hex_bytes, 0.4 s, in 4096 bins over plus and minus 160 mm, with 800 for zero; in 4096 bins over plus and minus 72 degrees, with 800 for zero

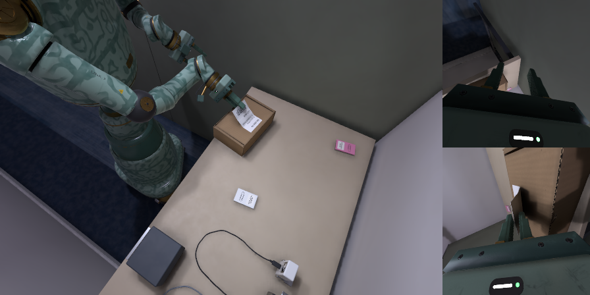R 77 645 541, 74 47 -47, -40 88 25, 13. L -88 621 773, 69 72 9, 55 -60 58, 50. Base. Camera 765, 0 87 49, 100 -1 0

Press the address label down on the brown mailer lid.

800800800800800800E125A9B577F998D7FB80C8A7800800800
